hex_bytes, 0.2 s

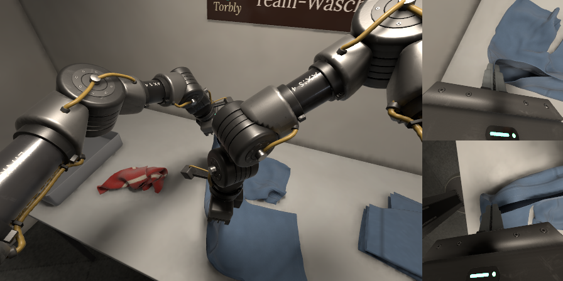R 11 488 257, -14 99 4, 12 -2 99, 2. L 34 491 597, 41 86 31, -1 35 -94, 2. Base. Head 0 42. Camera 706, 0 67 74, 100 0 0

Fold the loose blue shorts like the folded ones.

7CE8027FD7FB7FF827FFF85D8028247E6811827FCE800800811800800
